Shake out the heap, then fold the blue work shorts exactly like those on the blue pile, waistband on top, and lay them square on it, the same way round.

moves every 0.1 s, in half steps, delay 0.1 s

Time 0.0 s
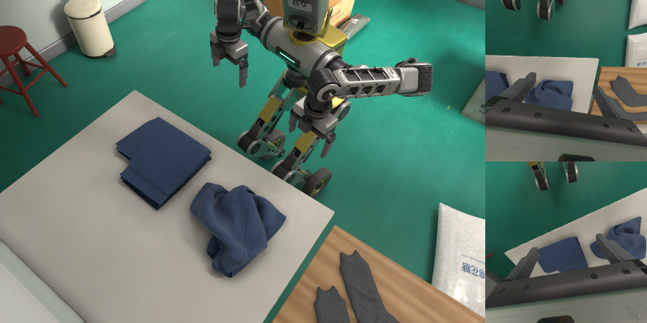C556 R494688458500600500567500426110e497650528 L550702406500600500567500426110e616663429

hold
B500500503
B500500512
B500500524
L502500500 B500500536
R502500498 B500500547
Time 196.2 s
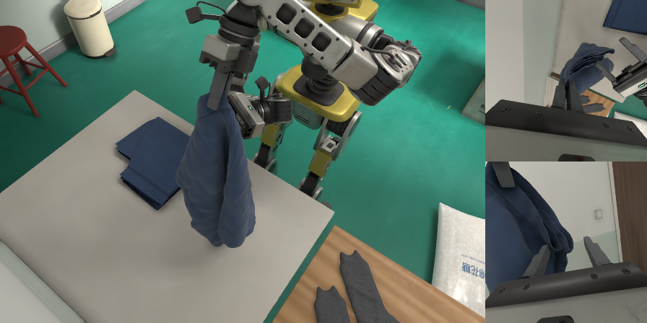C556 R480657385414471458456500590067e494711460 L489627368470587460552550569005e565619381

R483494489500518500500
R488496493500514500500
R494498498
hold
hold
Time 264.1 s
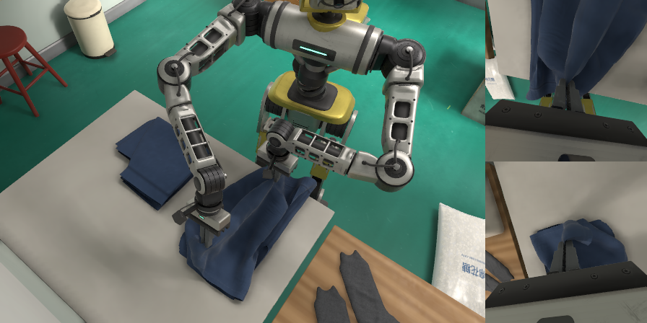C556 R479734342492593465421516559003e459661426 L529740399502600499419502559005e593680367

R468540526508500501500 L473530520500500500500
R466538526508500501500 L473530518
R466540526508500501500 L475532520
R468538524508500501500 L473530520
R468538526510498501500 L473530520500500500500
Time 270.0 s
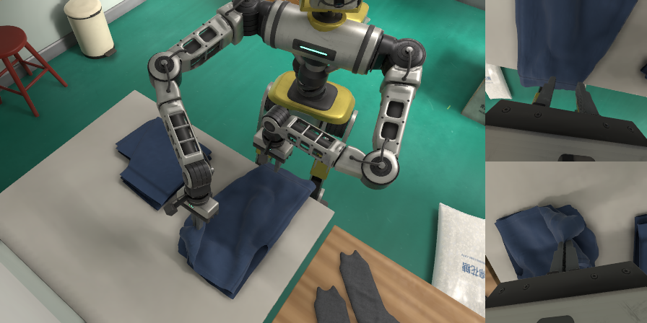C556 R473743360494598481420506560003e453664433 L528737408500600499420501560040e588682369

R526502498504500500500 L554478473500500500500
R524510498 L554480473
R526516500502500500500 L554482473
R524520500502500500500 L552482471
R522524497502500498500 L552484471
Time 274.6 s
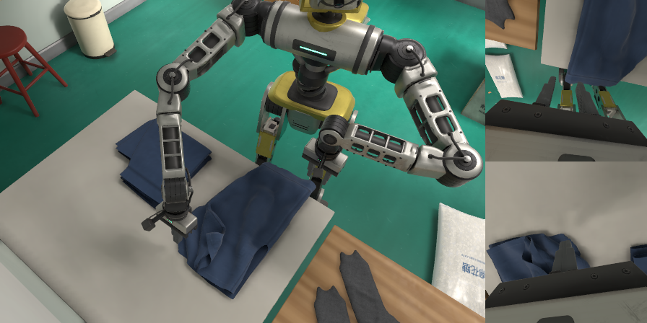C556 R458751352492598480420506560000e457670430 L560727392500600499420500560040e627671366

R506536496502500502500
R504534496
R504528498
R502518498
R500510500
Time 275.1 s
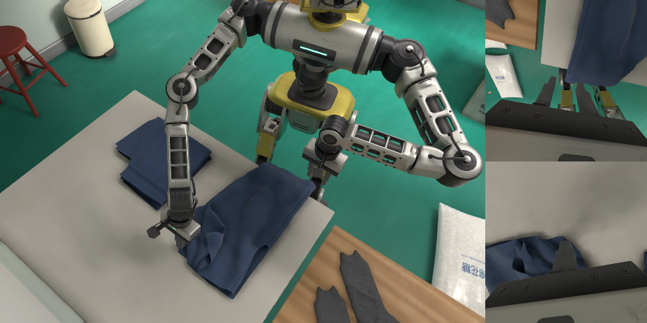C556 R459760351491598481420504560000e463676427 L560727392500600499420500560040e627671366

hold
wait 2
R500502500
hold
R502504500
R500504500
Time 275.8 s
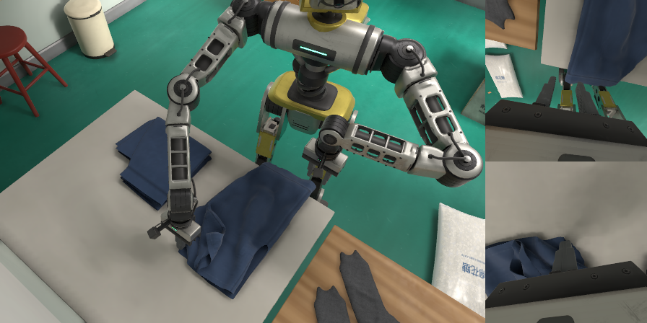C556 R459761351491598481420504560000e464677427 L560727392500600499420500560040e627671366

R500504500
R500504500
R500506500
hold
R494506502
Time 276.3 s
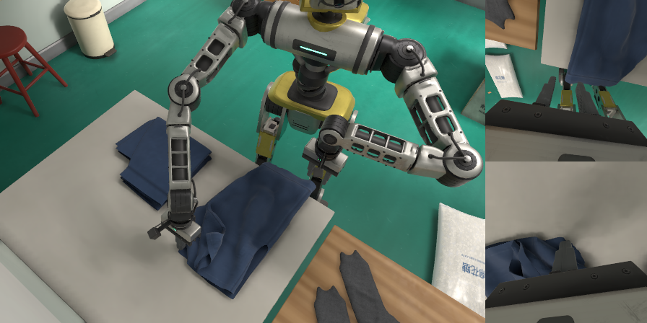C556 R459762351491598481420504560000e464677427 L560727392500600499420500560040e627671366

R490506503
R486506505
R484506505
R484506505
R484506505
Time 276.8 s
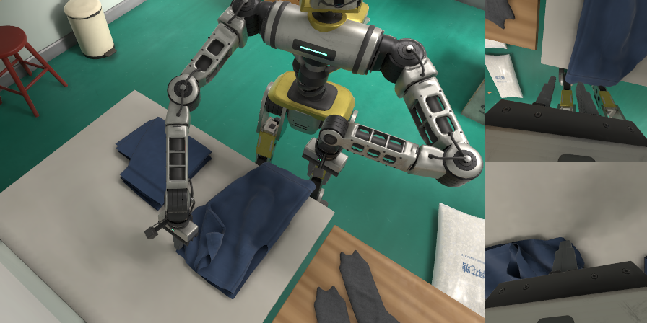C556 R456762351491598480420504560000e464677427 L560727392500600499420500560040e627671366

R484506505
R484506505
R486506507
R484506507
R484506505
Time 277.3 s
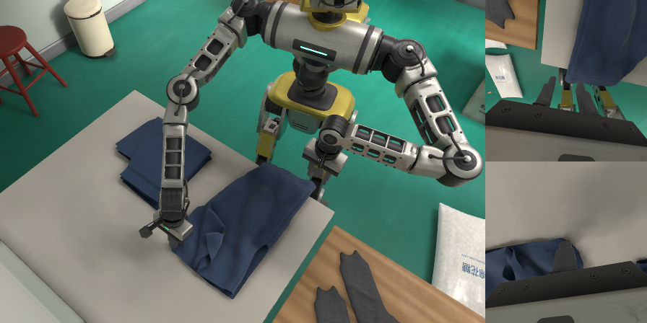C556 R453762352491598480420504560000e463678428 L560727392500600499420500560040e627671366

R486506505
hold
R494506504
hold
hold
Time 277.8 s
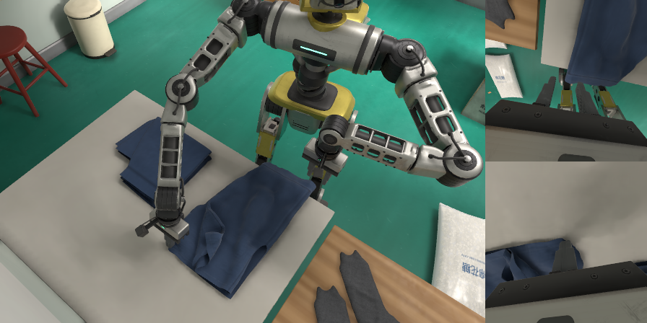C556 R450762352491598480420505560000e462678428 L560727392500600499420500560040e627671366

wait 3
R498490502
R500478504502500502510
R504464504502500502508
R510452505502500500519
R520448505
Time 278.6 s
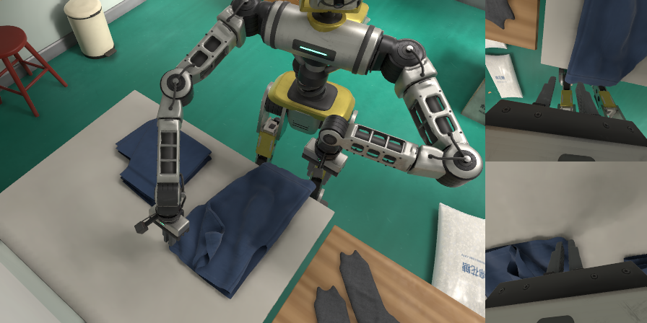C556 R451756353490598482420503560007e459674429 L560727392500600499420500560040e627671366

R530450506502500500513
R536456506
R542464507502500498507
R546474507
R548482505502500498507
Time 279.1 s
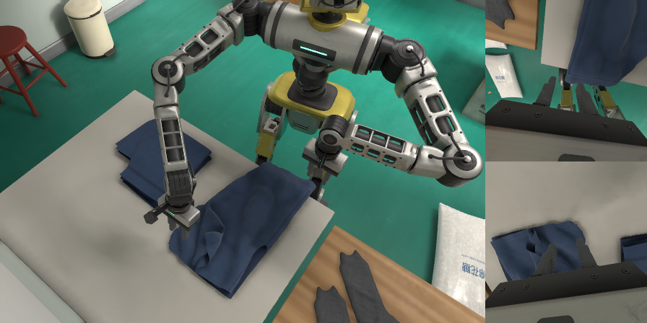C556 R460744355490598483420503560039e454666431 L560727392500600499420500560040e627671366

R552488505
R556492504502500498504
R548496503
R534498502
R518500501
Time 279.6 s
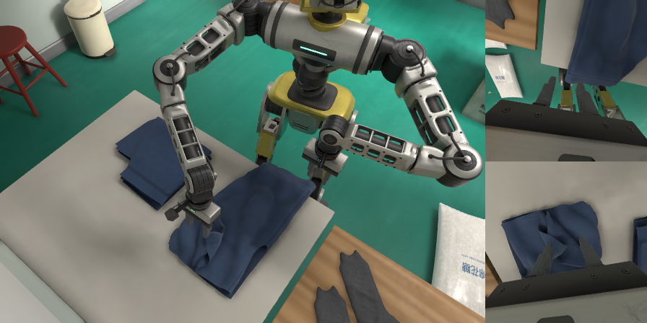C556 R474741356491598484420503560050e456663429 L560727392500600499420500560040e627671366

hold
hold
hold
R502500500502492500500
R504500500502484500503
R506502500504474500500
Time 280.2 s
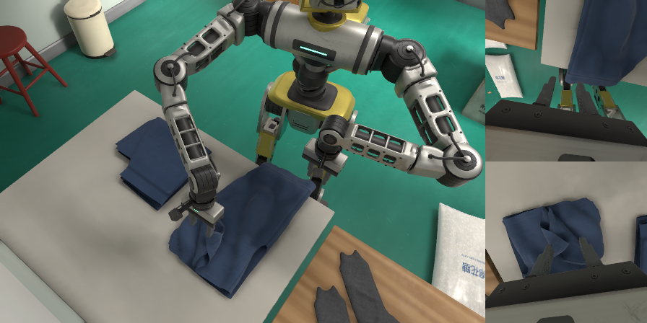C556 R475741356492598485418502558050e457663429 L560727392500600499420500560040e627671366

R506504500504468500500
R506504498504464498500
R506504498506464498500
R506506500506464500500
R508508501504464500504
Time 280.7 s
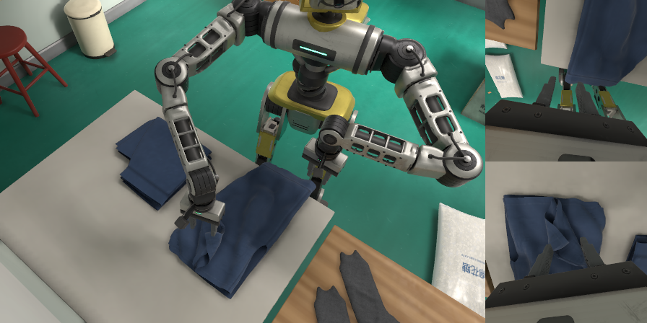C556 R477742356497599487405501531053e457664428 L560727392500600499420500560040e627671366

R506508498504466500500
R506508498504466500500
R506508500506464500500
R506510500506464500503
R506510498504464500500
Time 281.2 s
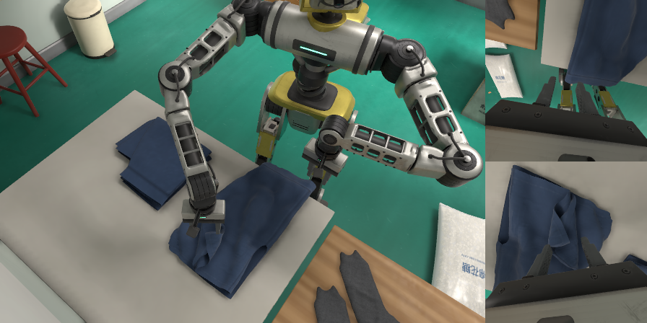C556 R479744356500600491400500497057e460666427 L560727392500600499420500560040e627671366

R504510498504464500500
R504510498504466500500
R506512500504466502500
R506514500504464502500
R504514498504464502500
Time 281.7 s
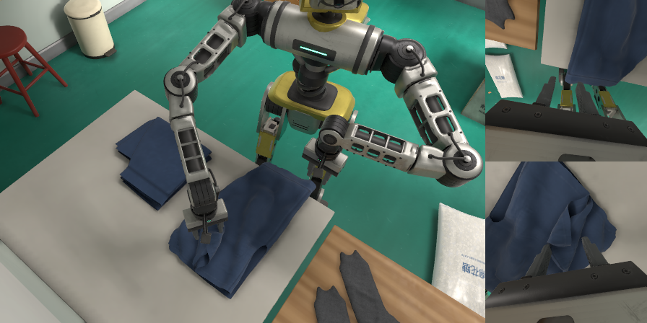C556 R480747356502600496407500464060e463669424 L560727392500600499420500560040e627671366

R504516496504466502500
R504520498504466502500
R502528500504470502500
R500534500502478502500
R500534500
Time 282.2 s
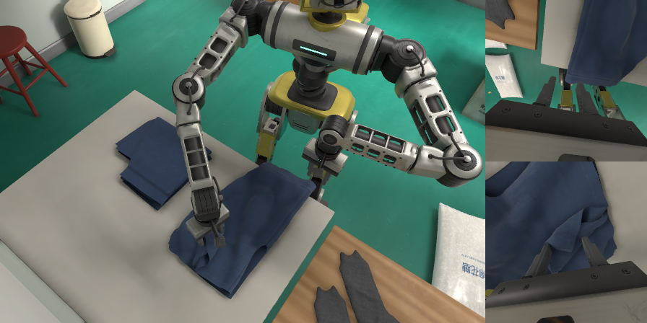C556 R481753355500600500423500436060e469672422 L560727392500600499420500560040e627671366

R500528500500498500500
R500516500
R500506500
hold
hold
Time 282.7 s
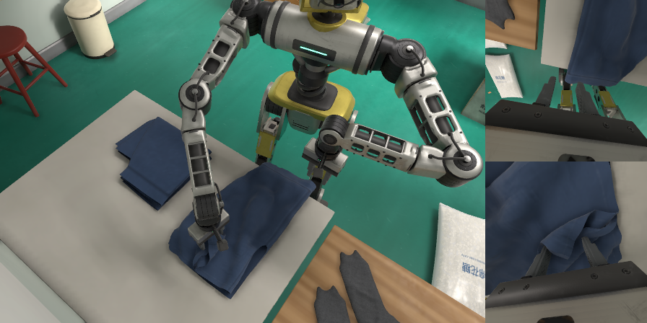C556 R481759355500600500426500432060e472676421 L560727392500600499420500560040e627671366

hold
R500500500500500500490
hold
hold
R500498500500500500497
hold
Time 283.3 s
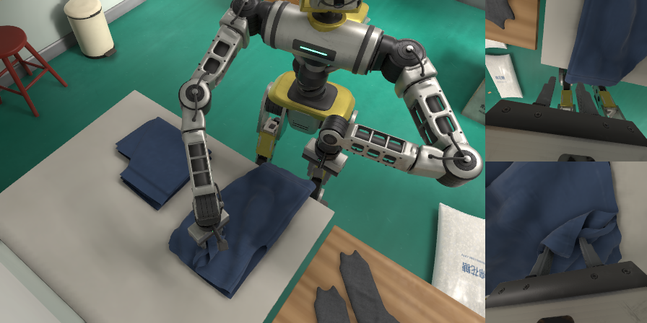C556 R481759355500600500426500432047e472676421 L560727392500600499420500560040e627671366

R500500500
R500502500500500500490
hold
hold
R500498500
R500498500500500500490
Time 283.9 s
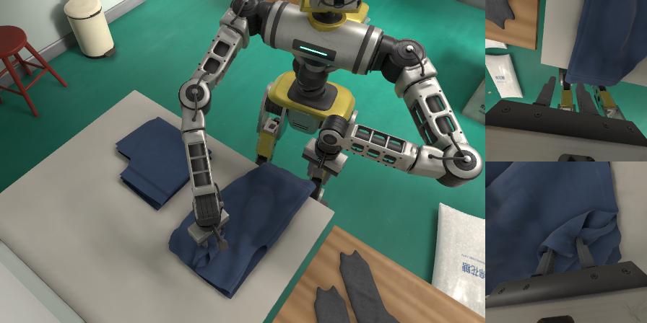C556 R481759355500600500426500432037e472676421 L560727392500600499420500560040e627671366

R500500500500500500490
R500500500500500500497
hold
hold
hold
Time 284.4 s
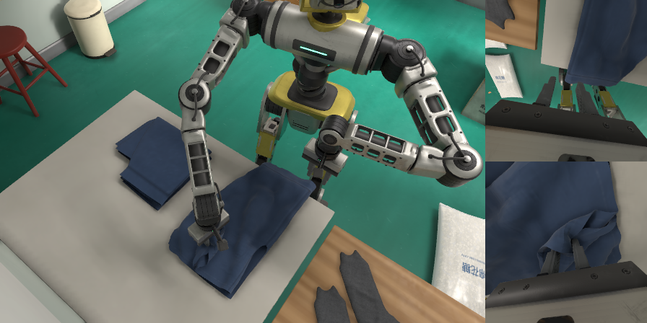C556 R481758355500600500426500432024e472676421 L560727392500600499420500560040e627671366

R500500500500500500490
hold
R500500500500500500497
hold
R500500500500500500494
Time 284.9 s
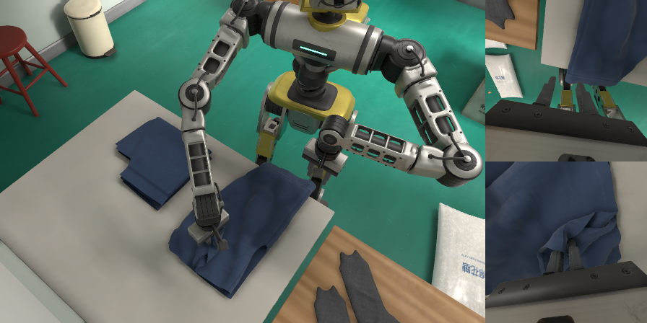C556 R481758355500600500426500432012e472676421 L560727392500600499420500560040e627671366

R500500500500500500494
hold
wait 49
R500488500500498500500
R498478500498496502500
R492468499496494502500
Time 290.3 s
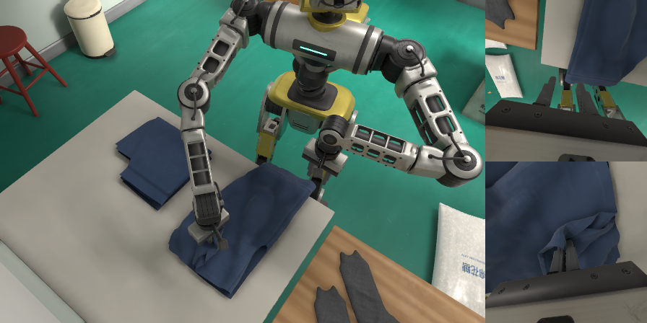C556 R481757355500600500427500432003e471675421 L560727392500600499420500560040e627671366

R486464499496490502500
R480468499496486504500
R476478498496482506500
R466484498493478508500
R460486497493476510500
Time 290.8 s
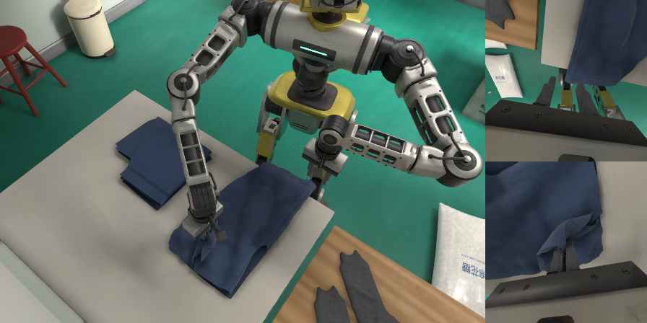C556 R476749355496600495437494423003e465670424 L560727392500600499420500560040e627671366

R454488497493474510500
R454492497493474508500
R456498497493474508500
R460502497493476510500
R462508498495476510500
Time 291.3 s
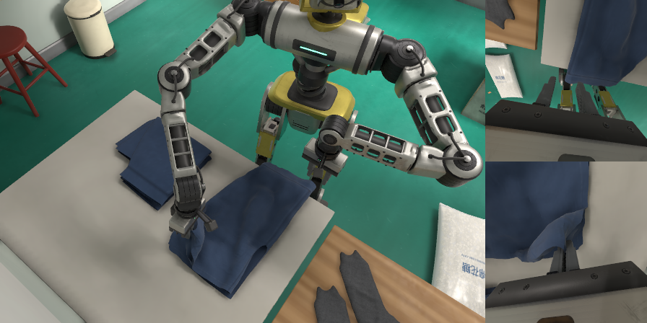C556 R464747354490599487459484410003e459667428 L560727392500600499420500560040e627671366

R462514496495474510500
R464524496495474510500
R466528496495476510500
R472524498495482510500
R480518499498488506500
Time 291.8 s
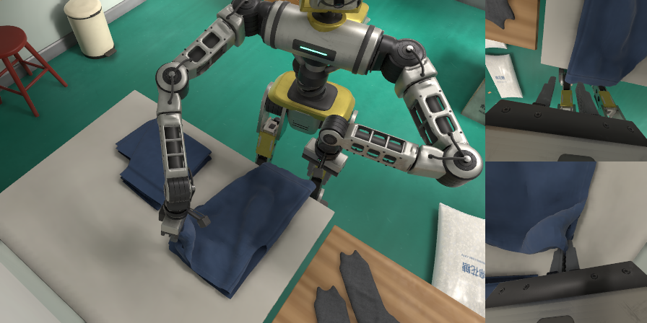C556 R454752353485597480482477404003e457670430 L560727392500600499420500560040e627671366

R490510499500494504500
hold
hold
hold
hold
R496502500498498500500
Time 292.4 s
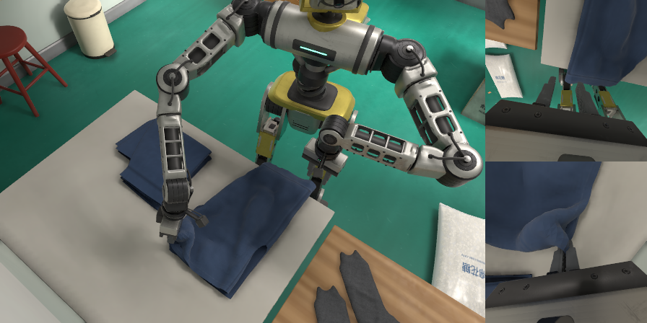C556 R452754353483596478487476404003e457671430 L560727392500600499420500560040e627671366

R492504499498496500500
R488508499498496502500
R484508497498496502500
R482510499498496504500
R484510499498494504500
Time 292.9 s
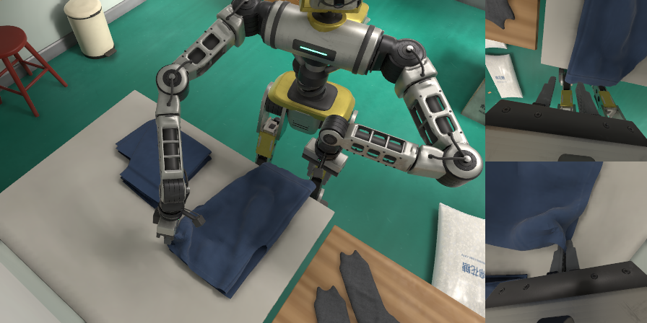C556 R449756353483595476490474404003e456672431 L560727392500600499420500560040e627671366

R484510499498494504500
R484510499498496502500
R484512499498498502500
R484510499498498502500
R488508497498498502500
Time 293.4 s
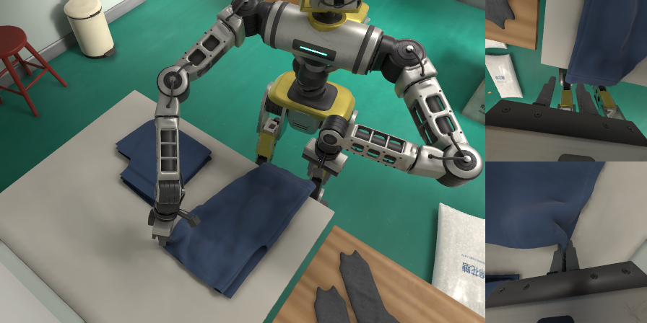C556 R445759353481594473495472404003e457674432 L560727392500600499420500560040e627671366

R490506499498500502500
R496504500
hold
hold
hold
R500500500500500500510
